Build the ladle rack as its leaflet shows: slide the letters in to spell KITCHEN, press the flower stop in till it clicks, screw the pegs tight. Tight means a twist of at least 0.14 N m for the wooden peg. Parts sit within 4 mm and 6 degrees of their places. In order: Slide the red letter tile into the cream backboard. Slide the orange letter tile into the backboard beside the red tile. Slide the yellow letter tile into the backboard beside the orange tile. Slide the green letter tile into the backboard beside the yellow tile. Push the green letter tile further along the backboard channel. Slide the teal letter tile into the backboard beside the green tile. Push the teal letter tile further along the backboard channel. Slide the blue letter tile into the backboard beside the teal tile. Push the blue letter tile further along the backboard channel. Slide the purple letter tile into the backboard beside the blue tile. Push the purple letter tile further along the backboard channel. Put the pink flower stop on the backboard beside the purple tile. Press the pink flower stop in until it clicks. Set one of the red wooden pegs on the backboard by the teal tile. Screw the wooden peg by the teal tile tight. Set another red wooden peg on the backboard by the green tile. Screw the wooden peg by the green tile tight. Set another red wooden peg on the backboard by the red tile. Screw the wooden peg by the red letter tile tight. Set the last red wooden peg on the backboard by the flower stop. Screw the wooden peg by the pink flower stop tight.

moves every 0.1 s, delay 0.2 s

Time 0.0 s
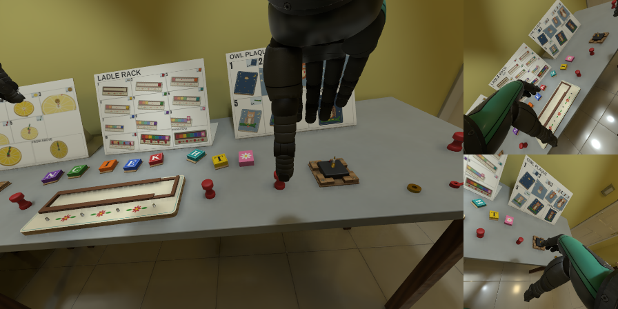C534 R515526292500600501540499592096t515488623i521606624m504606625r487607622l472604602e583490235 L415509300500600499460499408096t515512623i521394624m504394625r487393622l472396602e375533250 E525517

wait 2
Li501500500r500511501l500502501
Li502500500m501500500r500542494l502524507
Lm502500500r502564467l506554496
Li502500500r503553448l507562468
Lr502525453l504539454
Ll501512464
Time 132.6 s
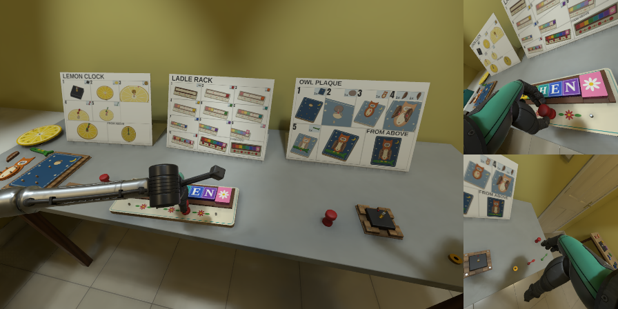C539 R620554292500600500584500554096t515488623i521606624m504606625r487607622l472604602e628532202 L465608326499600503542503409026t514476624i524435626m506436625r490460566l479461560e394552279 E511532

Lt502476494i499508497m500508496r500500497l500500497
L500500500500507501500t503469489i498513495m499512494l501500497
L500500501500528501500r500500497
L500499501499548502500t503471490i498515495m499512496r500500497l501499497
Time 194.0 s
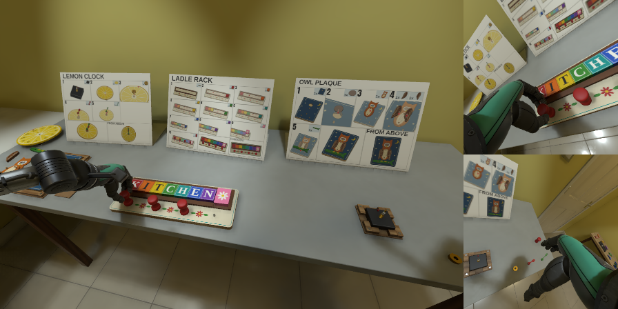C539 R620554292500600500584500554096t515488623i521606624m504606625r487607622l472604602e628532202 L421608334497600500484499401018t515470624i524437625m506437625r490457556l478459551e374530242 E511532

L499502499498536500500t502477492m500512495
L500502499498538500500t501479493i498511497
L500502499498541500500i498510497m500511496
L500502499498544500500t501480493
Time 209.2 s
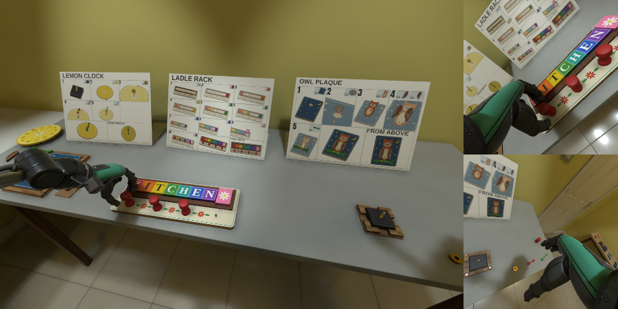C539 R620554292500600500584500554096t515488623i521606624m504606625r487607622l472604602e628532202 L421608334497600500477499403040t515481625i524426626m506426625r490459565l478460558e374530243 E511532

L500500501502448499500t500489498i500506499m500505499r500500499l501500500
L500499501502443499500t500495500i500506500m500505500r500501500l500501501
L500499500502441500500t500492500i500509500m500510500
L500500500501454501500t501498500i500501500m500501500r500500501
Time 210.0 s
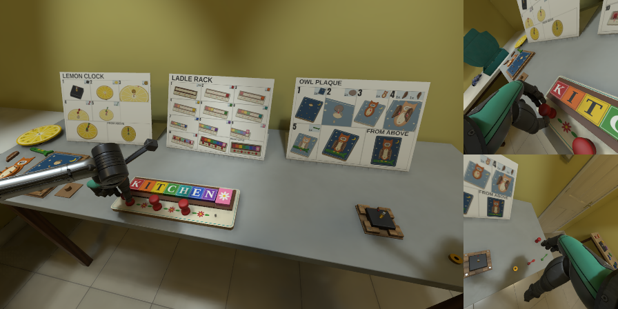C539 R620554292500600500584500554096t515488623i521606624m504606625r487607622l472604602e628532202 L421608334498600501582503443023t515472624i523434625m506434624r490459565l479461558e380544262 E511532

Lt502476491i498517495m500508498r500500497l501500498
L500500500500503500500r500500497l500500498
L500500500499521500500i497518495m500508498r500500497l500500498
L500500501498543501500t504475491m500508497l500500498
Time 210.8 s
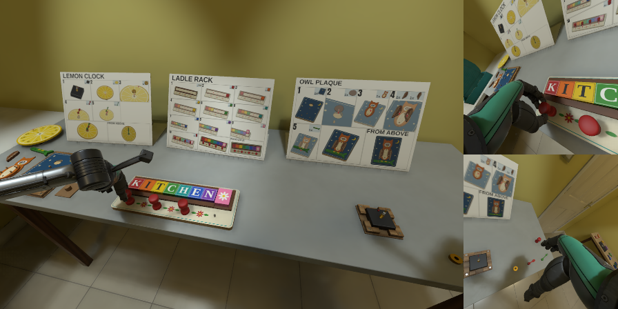C539 R620554292500600500584500554096t515488623i521606624m504606625r487607622l472604602e628532202 L421608334497600500537502407017t514468623i524433625m506439623r490459558l479460553e375534248 E511532

L502501499498543500500
L501501499498540500500
L501501499498537500500t504475490r500499499
L501501500499536500500
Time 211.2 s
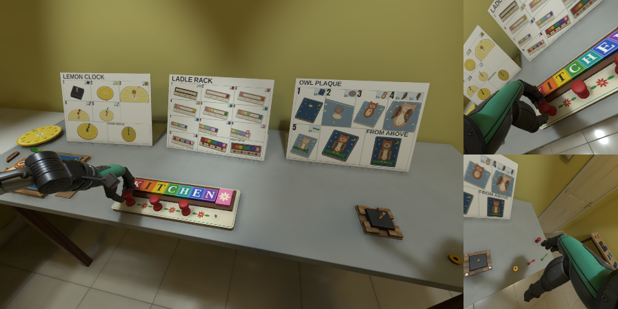C539 R620554292500600500584500554096t515488623i521606624m504606625r487607622l472604602e628532202 L422609334497600500471499404017t514468624i523434625m505439623r490458557l478459552e374531242 E511532

L501501500498538500500
L501501500498540500500
L502501499498543500500
L502501499498549501500
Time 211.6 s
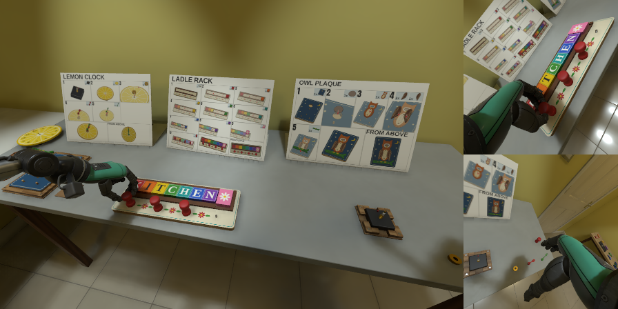C539 R620554292500600500584500554096t515488623i521606624m504606625r487607622l472604602e628532202 L422609334497600500427498432017t515469624i523434625m505440623r490458556l478459551e375533246 E511532

L502502499497556501500
L502502499497559501500
L502502498497555501500t502480493i499514496m501505498
L501502498498534501500t501493498i500505499m500502499
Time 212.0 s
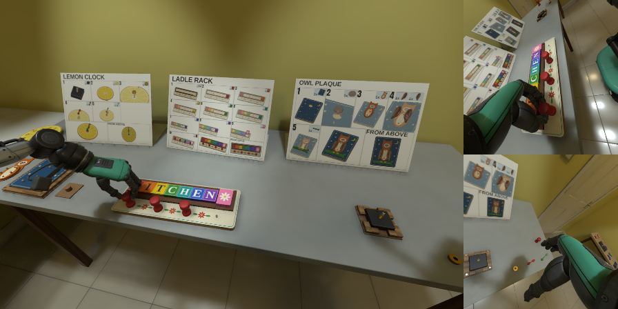C539 R620554292500600500584500554096t515488623i521606624m504606625r487607622l472604602e628532202 L422609335498600501400498496017t515469624i523434625m505440623r490458556l478459551e380541261 E511532

L500501498499508501500t500501500i500499500m500499500
L498501499500477501500i499498500m499498500
L498501499501455501500t501501500i499497500m500497500
L497500499502444501500t501501500i500497500m500497500
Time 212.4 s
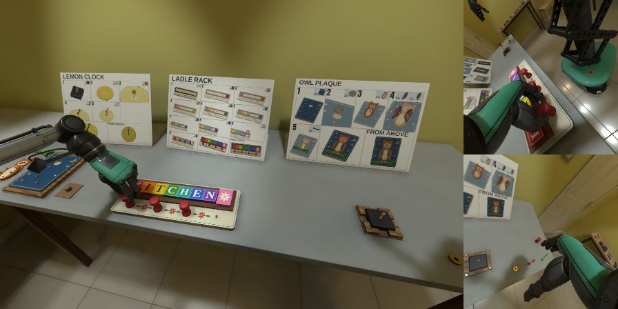C539 R620554292500600500584500554096t515488623i521606624m504606625r487607622l472604602e628532202 L423609334498600501405498531020t514471624i524433625m505440623r490458556l478459551e382544264 E511532

L498499499502443500500t501506500i500494500m500494501r500501501l500501501
L499499499502448499500t501509500i500492500m500490502r500503503l500501504
L499499499502455499500t500508500i500494500m501491502r500501506l500501503e493484474
L499499500502459500500i500498500m501494501r500501505l501501506
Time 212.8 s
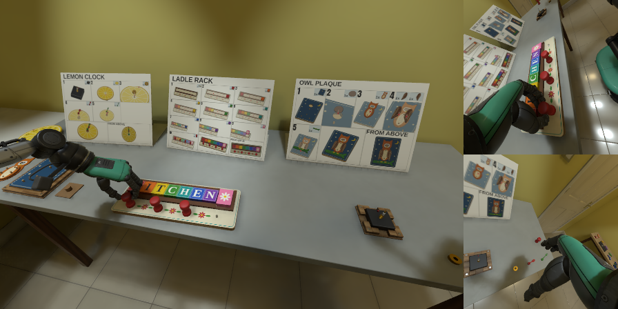C539 R620554292500600500584500554096t515488623i521606624m504606625r487607622l472604602e628532202 L422609334497600500410497457028t515474624i523428625m505434623r490458557l478459552e376534249 E511532

L500499500503462500500i500502500
L500499500503464500500r500500502
L500499500502464499500m500499500r500500502l500500502
L500499500502462499500r500500502
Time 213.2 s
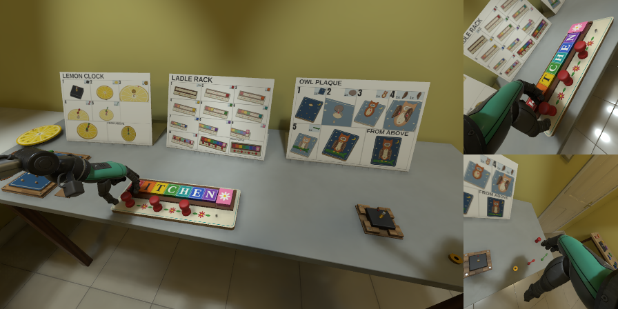C539 R620554292500600500584500554096t515488623i521606624m504606625r487607622l472604602e628532202 L422609334497600500448498415040t515481624i523425625m506427625r490460563l479460558e374530243 E511532

L500499500502459500500r500500502
L500499501502456500500t500497500i501503500m500503500r500500502
L500500501502450499500t501496500i500502500m500502500r500500501
L499500500502444499500t501488498i500505499m500505499r500499498l501500498
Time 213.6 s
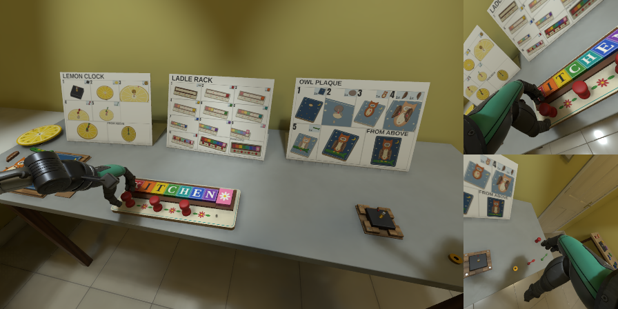C539 R620554292500600500584500554096t515488623i521606624m504606625r487607622l472604602e628532202 L422609334497600500500500400040t515481624i523426625m506426625r490460565l478460559e375532245 E511532

L499500500502441500500t500497500i500504500m500503500r500500501l500501500
L500500500502446500500t500502500i500509500m500508500r500500501e517527542
L501500500501467501500t501499500i500499500m500500501
L500499500499487501500t502486497i499503499m500504498r500500498l500499499
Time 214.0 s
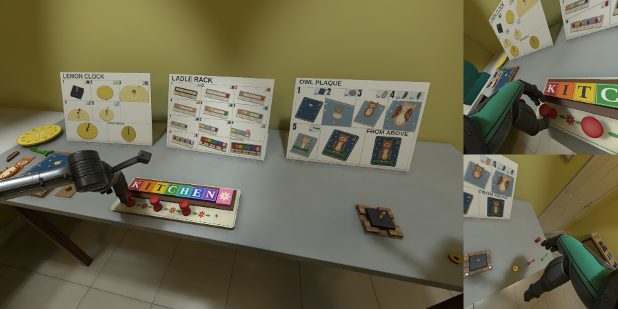C539 R620554292500600500584500554096t515488623i521606624m504606625r487607622l472604602e628532202 L421609334498600501570502428030t515475624i524431625m506431625r490460565l479461559e379542259 E511532

Lt503472492i499509497m500509496r500500497l501499497
Lt503470490i499513496m500512495
Lt502476492i499514496r500500497l501499497
L500500500i498516495m500507498r500500497
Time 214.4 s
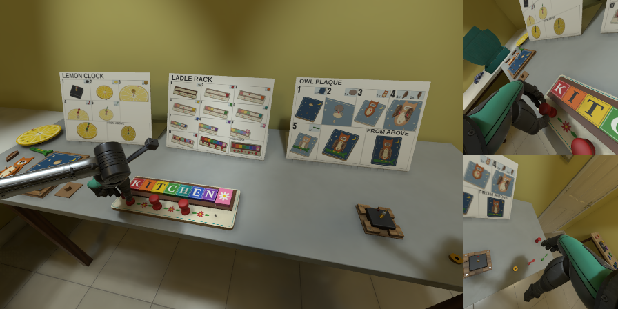C539 R620554292500600500584500554096t515488623i521606624m504606625r487607622l472604602e628532202 L421608334497600501582502443018t516469623i524433625m506438622r490460564l479460557e381543262 E511532

L500500500500513500500t502476491i497517495l500500498
L500500501499535501500i497518495m500508498r500500497l500500498
L500501500498552501500t503475491l500500498
L500501499497558501500
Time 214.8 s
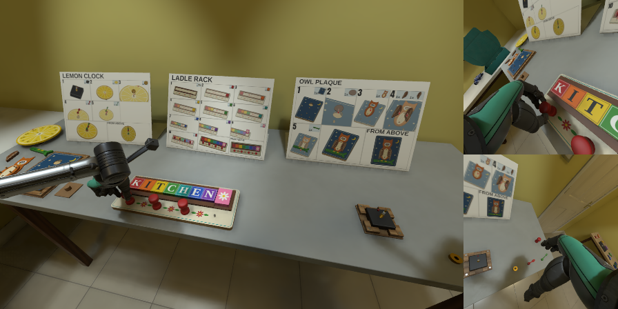C539 R620554292500600500584500554096t515488623i521606624m504606625r487607622l472604602e628532202 L421608334497600501575503434017t515468623i524433625m506439623r490460561l479460555e378540257 E511532

L501501498497556500500r500499498l500499498
L502501499498550500500
L502501499498545500500t504477491r500499498
L502501499498541500500
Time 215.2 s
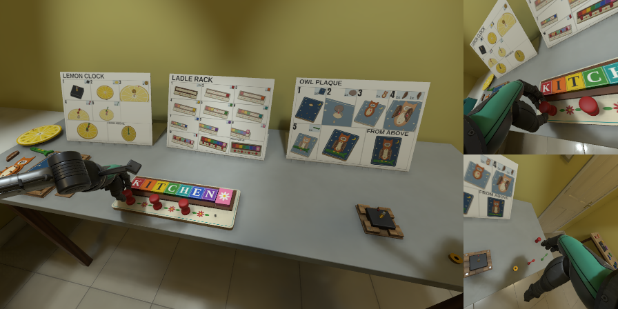C539 R620554292500600500584500554096t515488623i521606624m504606625r487607622l472604602e628532202 L421608334497600500507500400016t515467623i525433626m506440624r490459558l479459552e375531244 E511532

L501502499498538500500t504478492m499507497r499499499l500499499
L501502499499536500500i497517494m499506497
L501502499498536500500t503479492r499499499
L501502499498538500500r500498499
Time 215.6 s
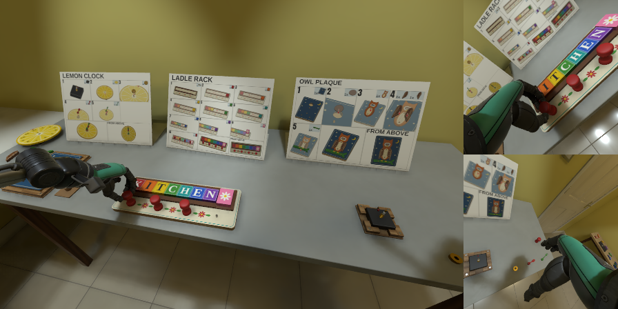C539 R620554292500600500584500554096t515488623i521606624m504606625r487607622l472604602e628532202 L421608334497600500452499412016t515468624i525433625m506440623r490459557l478458551e374530243 E511532

L501502499498541500500t504478491
L501502498497545500500t504476490i497518494
L502502498497552501500i497519494m501506497
L502502498497558501500
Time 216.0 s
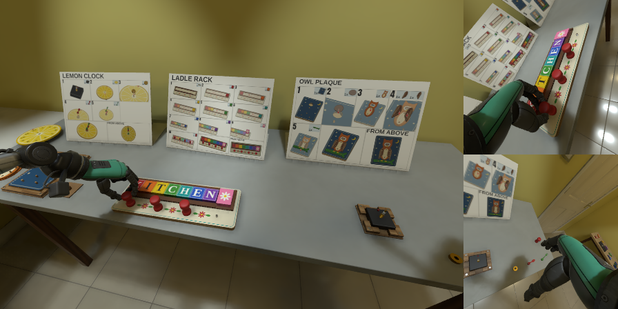C539 R620554292500600500584500554096t515488623i521606624m504606625r487607622l472604602e628532202 L422608334497600501414498450016t515468624i524433625m505441623r490457556l478458551e376535250 E511532

L502502498497560501500e521524546
L501502498497546501500t501487496i498510498m500503499
Lt499500500i499500500m499500500
L499502498499492501500t499501500i500499500m499499500
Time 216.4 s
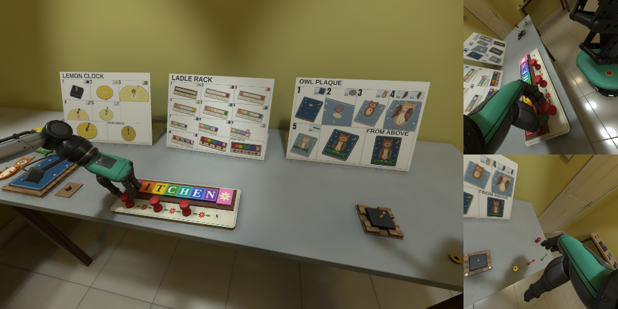C539 R620554292500600500584500554096t515488623i521606624m504606625r487607622l472604602e628532202 L422608334498600502403498526016t516468624i524433625m506441623r490457556l478458551e382544265 E511532

L498502499500465501500t500501500i500498500m500498500
L497501499501448501500t500501500i500498500m500497500
L497499499502442500500t501502500i500498500m500497500
L498498499502445499500t500510500i500492500m500489501r500502504l501502502
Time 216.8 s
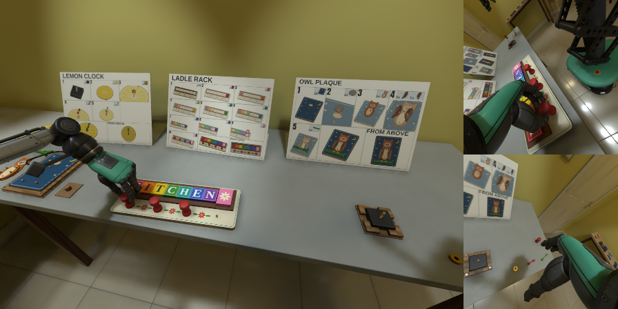C539 R620554292500600500584500554096t515488623i521606624m504606625r487607622l472604602e628532202 L422609334497600500400497505020t515470624i524431625m505439623r490457556l478458551e379540258 E511532

L499499499502451499500m501489502r500501503l500501503
L500500500502457500500i500496500r500502507l501502506
L500500500502461500500i500501500m501496501r500500504l500501503
L500499500502463499500i500503500r500500504l501502504
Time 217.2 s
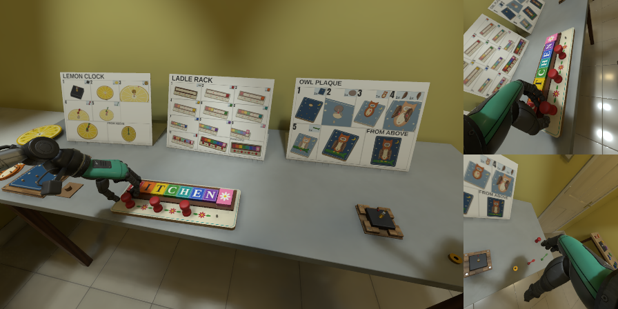C539 R620554292500600500584500554096t515488623i521606624m504606625r487607622l472604602e628532202 L421609334497600500423497437038t515479624i524423626m506429624r490458559l478459553e375532246 E511532

L500499499502464499500r500500502l500501503
L501499499502464499500r500500502
L500499500502461500500r500500502l500500502
L500499501502459500500r500501501
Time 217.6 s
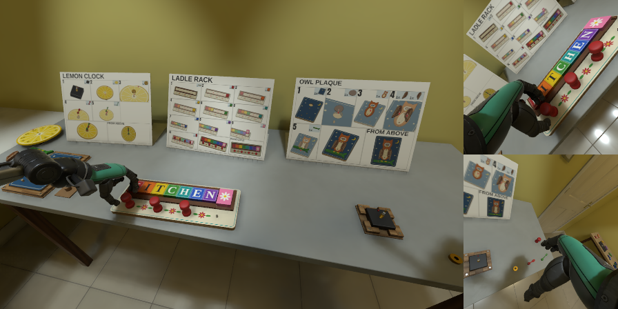C539 R620554292500600500584500554096t515488623i521606624m504606625r487607622l472604602e628532202 L421609333497600500465499407039t515480624i524426625m507426625r490459564l479461558e374529243 E511532

L499499501502455500500i500501500r500501502
L499500501502448499500t501493499i499504499m500503499r500501500
L500500501503443500500t500499501i500503500m500502501r500500501
L500500500502441500500t500501500i500507500m500507500e516531544
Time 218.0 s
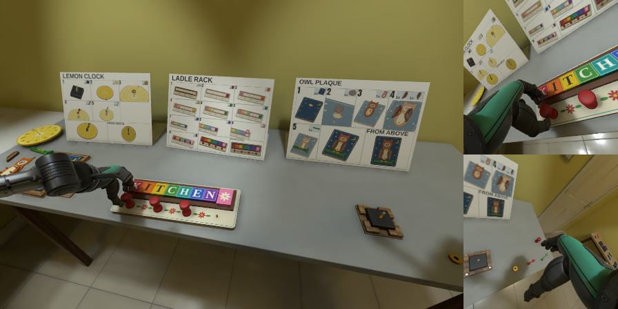C539 R620554292500600500584500554096t515488623i521606624m504606625r487607622l472604602e628532202 L421609334498600500524500403039t515480624i524426625m507426625r490459566l478461559e375534249 E511532

L500500500501454500500i500510501m500511501
L501499500500476501500t501491499i500503500m500503499r500500499l500500499
L500501498499492501500t502478496i499504498m499504497r500500497l501500498
Lt503469491i499507496m499506495l501500497
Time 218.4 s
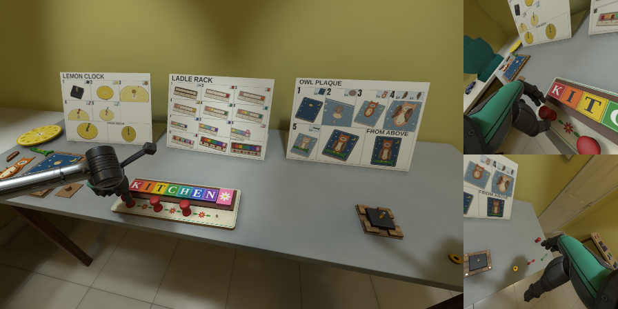C539 R620554292500600500584500554096t515488623i521606624m504606625r487607622l472604602e628532202 L421609334498600502581503441031t514482624i524435626m507435626r490459566l478461559e380543261 E511532

Lr500500497
Lt502477492i498515496m500510497r500500497l501500497
Li498516495r500500497
Lt502477492m500510497r500500497l501499498
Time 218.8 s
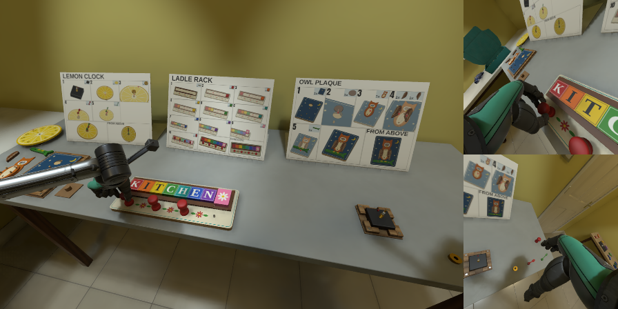C539 R620554292500600500584500554096t515488623i521606624m504606625r487607622l472604602e628532202 L421609334497600501582503443019t516469623i524434625m506436623r490459563l479461557e381544262 E511532

L500500500499507500500t501481494i498513496m500507498r500500497l500500498
L500500500499528500500t501484495i498511497m500506498l500500498
L500500500498548501500r500499497l500500498
L500500499498558501500t502483495
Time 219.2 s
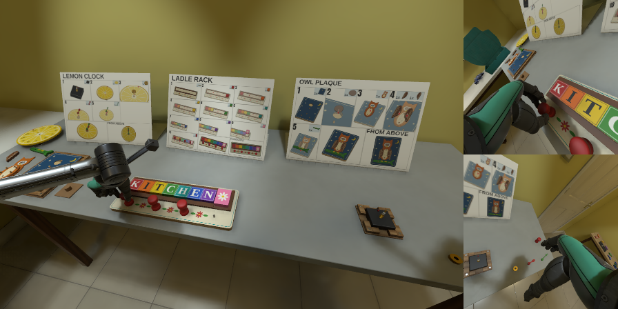C539 R620554292500600500584500554096t515488623i521606624m504606625r487607622l472604602e628532202 L421609334497600500578502437019t515470623i524435625m506437623r490460559l479461554e379541259 E511532

L501500499498558501500t502480493i498513496m500508497l500499499
L501500498498551500500t502477492i498515496m500509497r499499499
L502500498498545500500t502475491i498516495m500510496l500499499
L501500499498541500500r499499499l500499499
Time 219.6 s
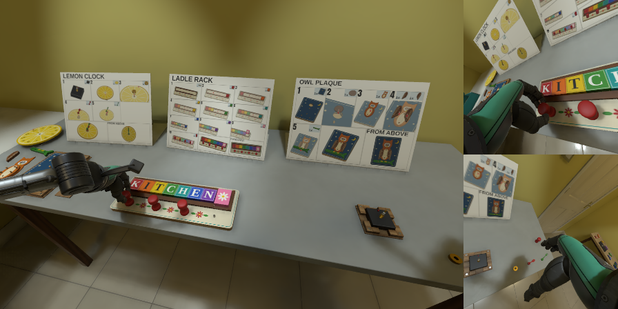C539 R620554292500600500584500554096t515488623i521606624m504606625r487607622l472604602e628532202 L421609334496600500512500401019t516470623i524435625m506437623r491459557l479460552e375531245 E511532

L501500499499538499500r500499499
L500500499499535499500i497515495l500499500
L500501499499535500500
L501501500498537501500
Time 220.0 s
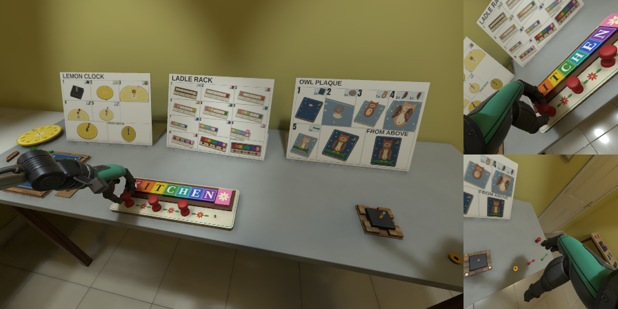C539 R620554292500600500584500554096t515488623i521606624m504606625r487607622l472604602e628532202 L421609333497600500457499410018t515470624i524436625m506438623r490458556l478459551e374529242 E511532

L501501499498539501500
L501501499498542500500
L501501498498549500500
L502501498497555500500
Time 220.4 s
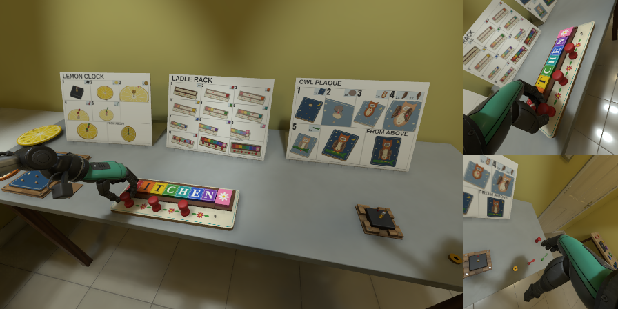C539 R620554292500600500584500554096t515488623i521606624m504606625r487607622l472604602e628532202 L421609333497600501418498443018t515470624i523435625m506438623r490457556l478458551e375533248 E511532

L502501498497559501500
L502501498497555501500t502480493i499511496m499507497e520521541
L502501498498534501500t501493498i500503499m500502499
L501501498499508501500t500500499i500499500m500499500
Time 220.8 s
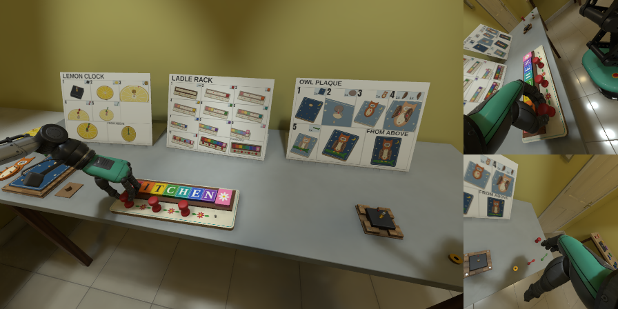C539 R620554292500600500584500554096t515488623i521606624m504606625r487607622l472604602e628532202 L422609333498600501401498516018t515471624i523436625m506438623r490457556l478458551e381543263 E511532

L500501499500478501500t500501500i499498501m501498501
L499500499501455501500i500497501m500497501
L498499500502444500500t501500500i500497500m500497500
L498499500502443500500t501505500i500494500m500493500r500501501l500501501
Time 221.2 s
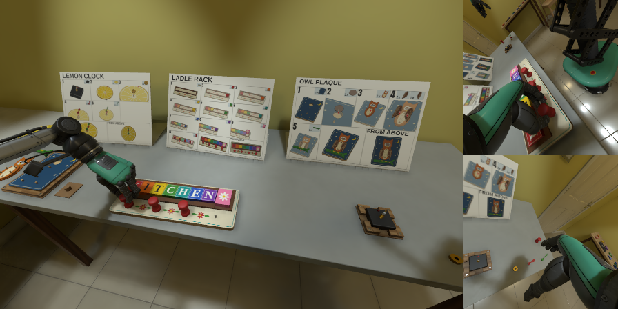C539 R620554292500600500584500554096t515488623i521606624m504606625r487607622l472604602e628532202 L422609333497600500401497515023t515474624i523434625m506437624r490457556l478458551e379541259 E511532

L498499500502448500500t500508500i500493500m500491501r500503503l500500503
L499499500502454500500r500502506l500501503
L500499501503459499500t500503500r500501504l501502506
L500499501503463499500m500498501r500500503
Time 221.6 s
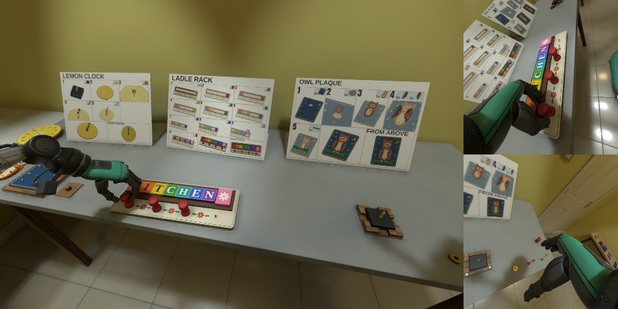C539 R620554292500600500584500554096t515488623i521606624m504606625r487607622l472604602e628532202 L421609333496600499418497443036t515479624i523428626m506429624r490459558l478459553e375532246 E511532

L500499500502465500500r500500502l500500503
L501499500502466500500r500500502l500500502
L501498501502464500500r500500502
L500499501502461499500r500500502
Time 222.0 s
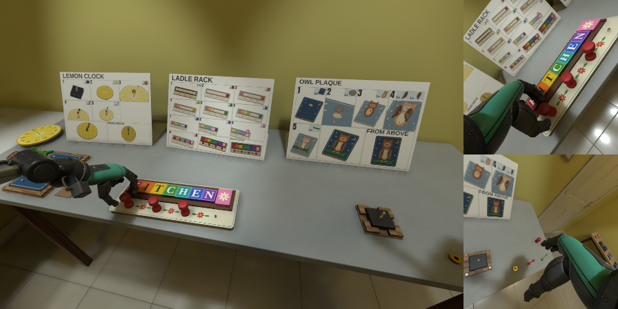C539 R620554292500600500584500554096t515488623i521606624m504606625r487607622l472604602e628532202 L421609333497600499458498409040t515481624i524426626m506426625r490460562l478460558e374528242 E511532

L500499501503458499500t500498501i500503500m500503500r500500503l501500501
L500500501502452500500t500497500i500502499m500502499r500500502
L500499501502445500500t500489499i500506499m500506499r500500499l501500499
L500499501502442499500t500497500i500504500m500504500r500500501l500500501
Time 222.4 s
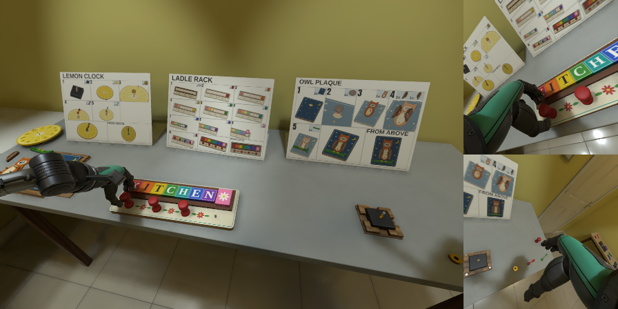C539 R620554292500600500584500554096t515488623i521606624m504606625r487607622l472604602e628532202 L421609333498600500512501401038t515480624i524427626m506427625r490460565l479461559e375532247 E511532

L500500501502444500500t500501500i500509500m500509500r500500501l500500501e517530543
L501500500501462501500t501498500i500499500m500501500r500500501l500500501
L501499500500483501500t501485497i499503499m500504498r500499498l500500498
Lt503472492i499509497m499509496r500500497
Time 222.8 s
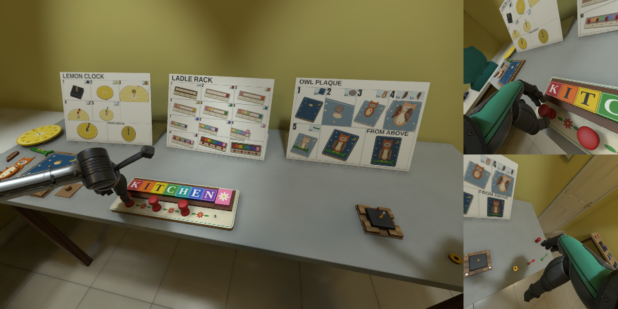C539 R620554292500600500584500554096t515488623i521606624m504606625r487607622l472604602e628532202 L421609334498600502578503438028t515477624i524434625m506434625r490460566l479461560e380543261 E511532

Lt503470489i499513496m499512495r500500497l501500497
Lt502475490i499513496m499512495r500500497l501499497
Lt502475491i498513496m500512496r500500497
L499499501499511500500r500500497l500500498
